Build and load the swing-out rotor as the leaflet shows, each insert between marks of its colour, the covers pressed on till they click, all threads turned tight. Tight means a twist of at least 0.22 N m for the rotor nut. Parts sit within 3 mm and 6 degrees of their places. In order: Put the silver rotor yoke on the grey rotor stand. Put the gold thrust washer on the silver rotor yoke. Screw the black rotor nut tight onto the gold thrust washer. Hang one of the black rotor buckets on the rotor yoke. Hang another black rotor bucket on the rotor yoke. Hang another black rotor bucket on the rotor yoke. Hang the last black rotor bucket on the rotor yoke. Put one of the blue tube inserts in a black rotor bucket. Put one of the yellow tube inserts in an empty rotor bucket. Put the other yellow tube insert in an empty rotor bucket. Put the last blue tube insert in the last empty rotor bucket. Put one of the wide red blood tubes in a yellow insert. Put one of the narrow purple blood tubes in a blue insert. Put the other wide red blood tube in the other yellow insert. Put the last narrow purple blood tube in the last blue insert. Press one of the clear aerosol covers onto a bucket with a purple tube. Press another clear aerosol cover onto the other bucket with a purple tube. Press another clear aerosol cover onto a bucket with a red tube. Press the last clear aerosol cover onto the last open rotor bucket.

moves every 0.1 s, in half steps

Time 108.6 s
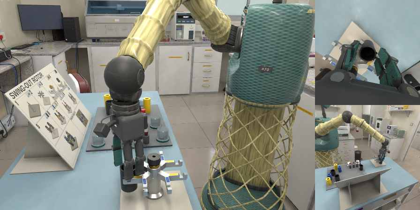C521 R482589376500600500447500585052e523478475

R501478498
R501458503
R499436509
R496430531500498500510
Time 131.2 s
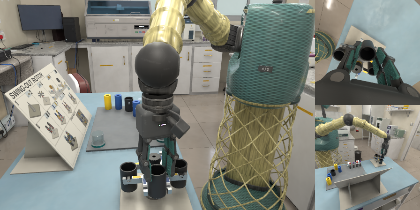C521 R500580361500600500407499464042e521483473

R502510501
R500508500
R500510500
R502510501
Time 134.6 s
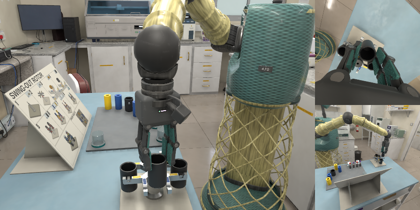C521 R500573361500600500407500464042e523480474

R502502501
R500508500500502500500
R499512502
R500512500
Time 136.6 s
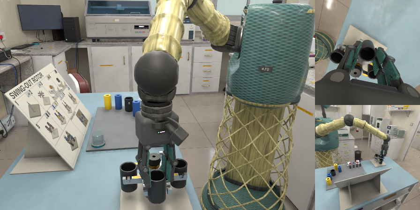C521 R500584361500600500407500464042e522485472

R502510501
R501510498
R501510498
R500510500
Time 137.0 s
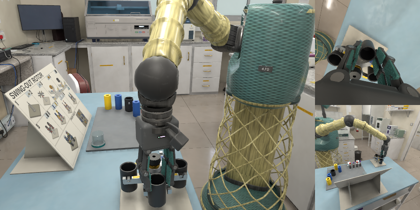C521 R500587361500600500407500464042e522486471

R500510500
R501510503
R501514503
R502516501
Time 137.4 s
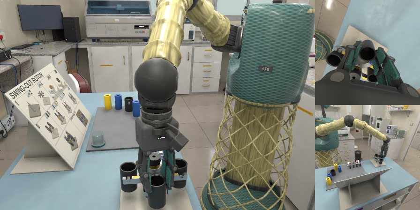C521 R500588361500600499407500463042e521487471

R500500500
hold
hold
hold
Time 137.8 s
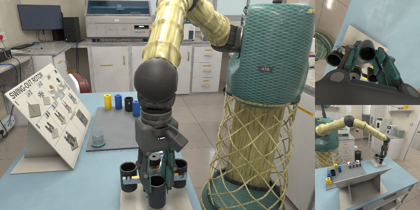C521 R500588361500600500407500464042e521487471

hold
hold
R502488501
R502476501500500500500
R502462501
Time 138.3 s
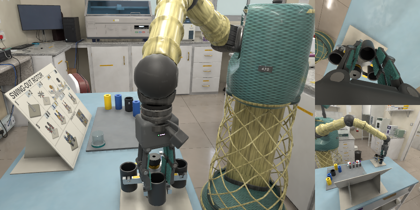C521 R500585361500600500407500464042e522485472

R500456500
R501454498
R501456498
R500460500
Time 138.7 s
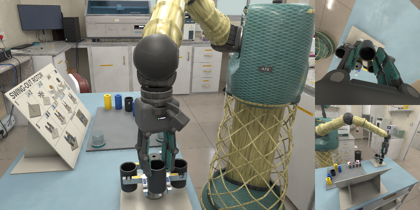C521 R500575361500600500407500464042e523481473

R502468501
R502484501
hold
hold
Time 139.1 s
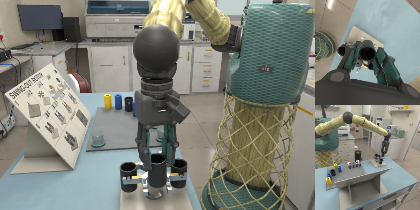C521 R500573361500600500407500464042e523479474

R500498500
hold
R500500500500498500500
R501502498500496500500
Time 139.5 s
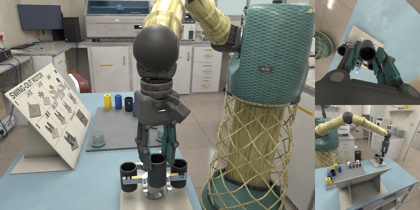C521 R500573361500600500407500463042e523480474

R501504498500496500500
R502504501499494502500
R502506501
R502508501502496501500
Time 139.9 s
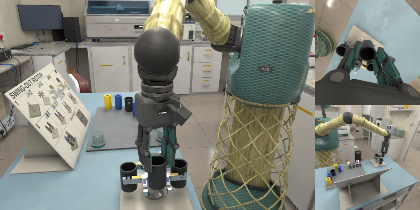C521 R500574361500600499408499460042e523480474

R500514500
R500518500
R500520500
R502522501
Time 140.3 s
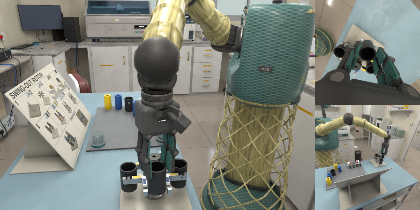C521 R500578361500600500409500459042e523482472

R502526501
R502530501
R500530500
R501528503
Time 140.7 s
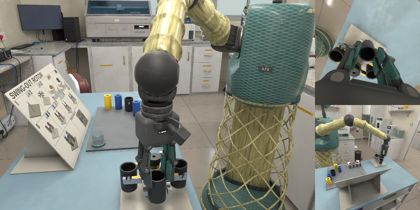C521 R500585361500600500409500459042e522485471

R502522501
R500516500
R500514500
R502512501
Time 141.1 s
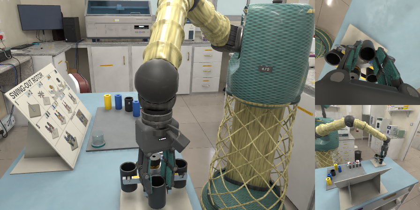C521 R500589361500600500409500459042e522487471

hold
hold
R499502502500500500510
hold
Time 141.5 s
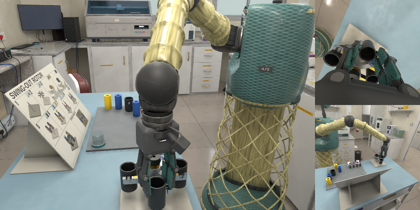C521 R500589361499600500409499459052e522487471

hold
hold
R503496499
R503482499
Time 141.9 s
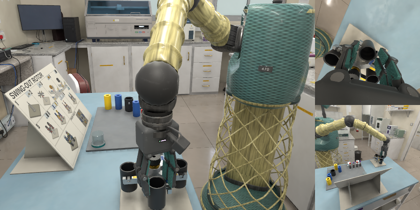C521 R500589361499600500409499459052e522487471

R502464501e496484509
R499440512500504500500
R495426528500510500510
R489436560500520500500
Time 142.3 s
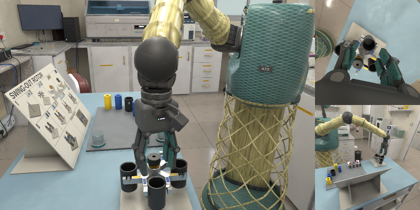C521 R499576365499600500407499464062e521479475

R483458590500528500500
R477480605500532500500
R477492610501534498500
R478498611501536498500e475438577
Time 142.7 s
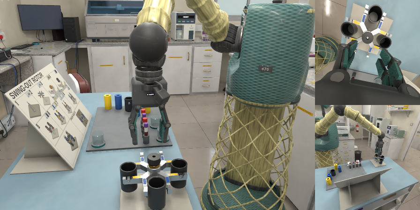C521 R494572388499600499401499487062e517462491

R479498609501534498500
R478498611501534498500
R478500611503536499500
R479500609503536499500
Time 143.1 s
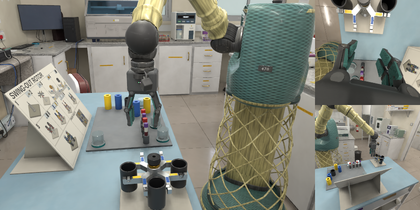C521 R490573411500600499401500513062e514449507

R478498608502534501500
R477498610502534501500
R478498611501534498500e500460568
R478500611501534498500e500464568
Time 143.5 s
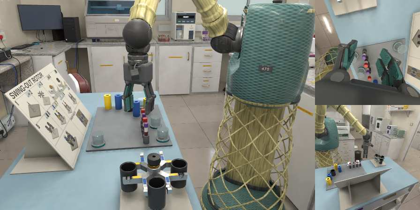C521 R485572432500600499406500535062e514439521

R478500611503536499500e505464564
R478498608502536501500e510466560
R478498608502534501500
R478498611503534499500
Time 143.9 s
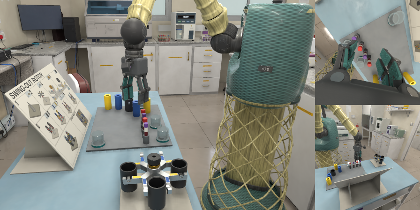C521 R480572459500600499421500561062e515432535

R478498611503534499500
R477500610502534501500
R478500608502534501500
R479502609503536499500
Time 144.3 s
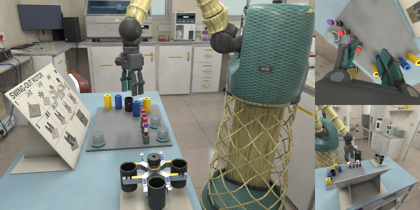C521 R475573482500600499439501579062e519426548

R478508608503534499500e508484549
R478514608502534501500e505490547
R476520607502534501500e503492538
R479528606502534501500
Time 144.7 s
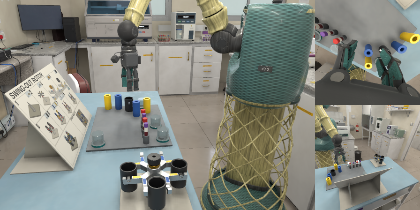C521 R470576506500600499461501592062e519424559

R481536600502532501500
R481544589502528501500
R484552574503522499500
R490548547503514499500
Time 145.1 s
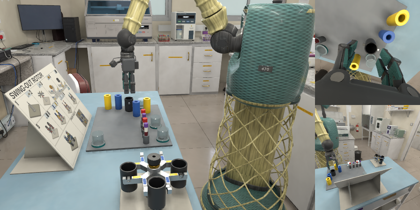C521 R466587524500600500480500598062e515426562

R495538521502508501500
R500520507
R502506501
hold
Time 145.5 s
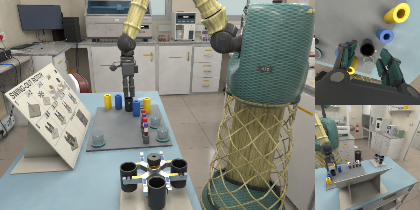C521 R465590525500600500482500598062e512428560

hold
hold
hold
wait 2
R501500498
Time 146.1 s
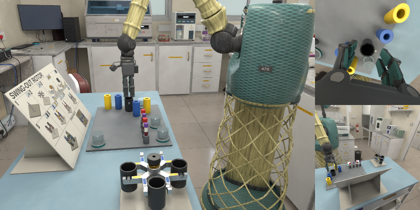C521 R465590525500600500482500598062e512428560

hold
hold
hold
R502508501
R500518500
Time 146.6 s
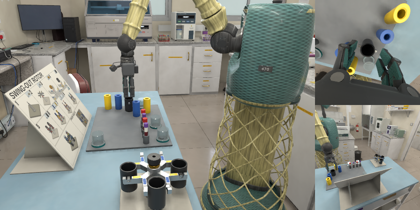C521 R465591525500600500482500598062e512429559

R500524500
R500524500
R502518501
R502512501
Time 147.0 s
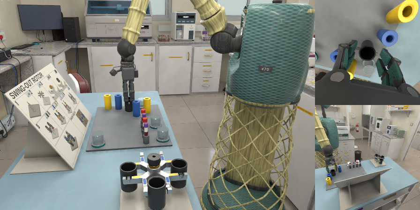C521 R465596525500600500482500598062e509431557

R503506499
R501502498
hold
R500498500500500500460
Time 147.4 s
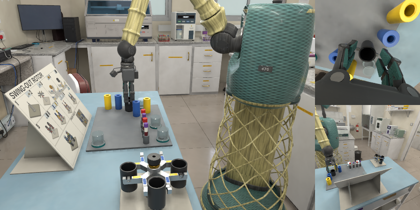C521 R465597525500600500482500598062e508432556

R500498500500500500460
R500498500500500500460
R503500499500500500460
R503500499500500500490
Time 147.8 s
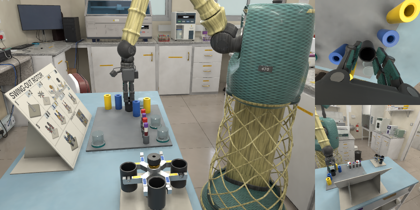C521 R465597525500600500482500598041e508432557

R503500499500500500490
R500500500500500500490
hold
hold
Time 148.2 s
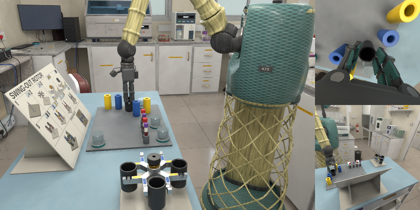C521 R465597525500600500482500598041e508432556

hold
hold
R501484498
R501466498
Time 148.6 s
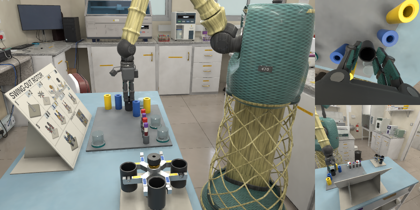C521 R465595525500600500482500598041e509431557

R502438501e536468536
R504418498
R506408480500494500500
R510412456500486500500
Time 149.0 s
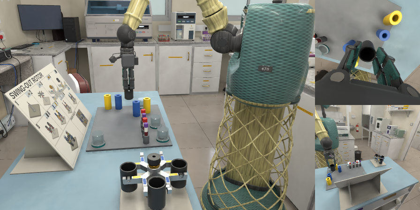C521 R466578522499600500479500598041e519423564

R516432429501476498500
R521454408501470498500
R523478398500466500500
R524492393498464499500e485512466
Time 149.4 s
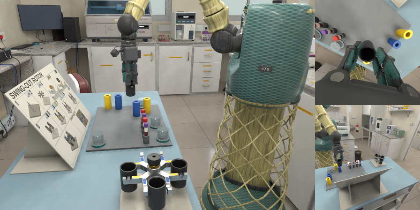C521 R471570503499600501457499590041e524420560

R524498393498464499500e477518465
R526500394498464499500e479520459
R527500393497464501500e483520454
R525500391497464501500
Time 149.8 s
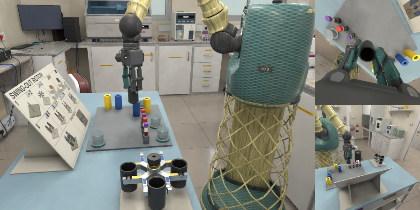C521 R476569480500600501435499576041e521424551

R526500394498464499500
R526500394498464499500
R526500394497466501500
R524500393497466501500
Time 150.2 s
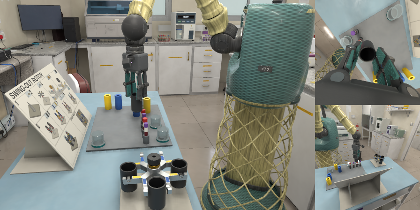C521 R481569457499600500417499556041e518429538

R525500391498464499500e481534446
R524500393498464499500e481536446
R524502396497464501500e486536442
R526500394497464501500e490538440
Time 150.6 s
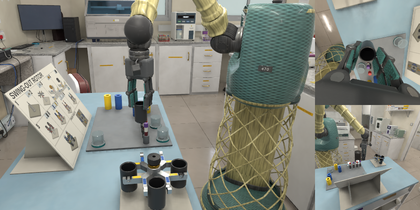C521 R487570434500600500405500532041e515436526

R526500394499464502500e492540437
R526502394500464500500
R526504394498466499500
R523506395497466501500
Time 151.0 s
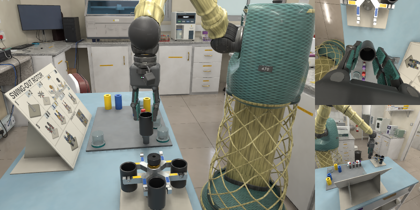C521 R492570412500600501400500506041e514446511

R523506402497466501500
R522508414497470501500
R515510435497478501500
R509510458500486500500
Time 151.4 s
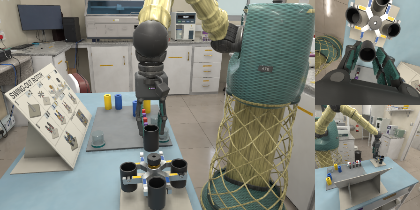C521 R496572395499600500401499486041e515455499

R505504482500494500500
R503500495
hold
hold
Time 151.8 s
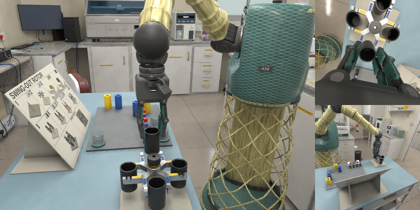C521 R497573393499600500401499485041e515457497

hold
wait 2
R501498503
hold
hold
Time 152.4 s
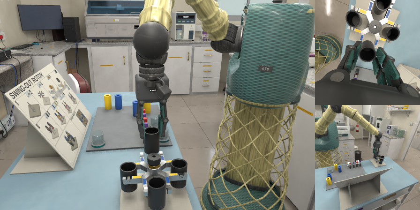C521 R496573394499600500401499485041e515457497

hold
R500506500
R500514500
R500518500
R500518500
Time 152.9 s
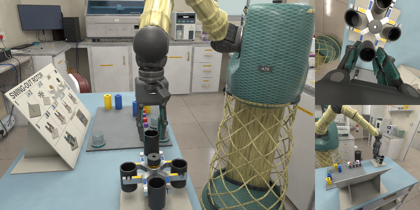C521 R496575394499600500401500485041e515458496

R502520501
R502522501
R502528501
R500530500
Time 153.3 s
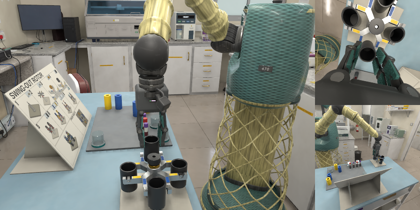C521 R496580394500600500401500485041e514460494

R500530500
R502528501e492516494
R501524503
R499518502
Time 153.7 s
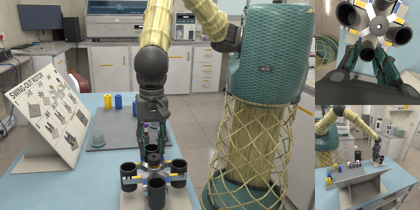C521 R496587394499600500401499485041e513463493

R500514500
R503512499
R502508501
hold
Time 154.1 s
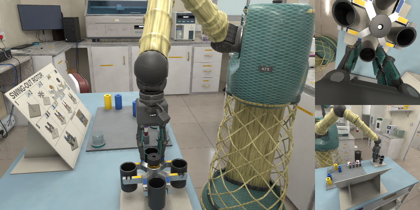C521 R496589394499600500401499485041e513464492

hold
R502502501500500500512
hold
hold
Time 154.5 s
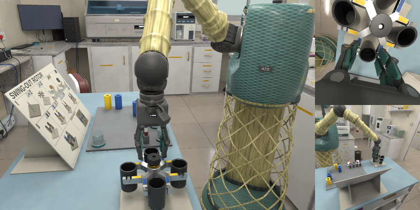C521 R496590394499600500401499485053e513464492

hold
R500490500
R500474500
R496458517500502500500
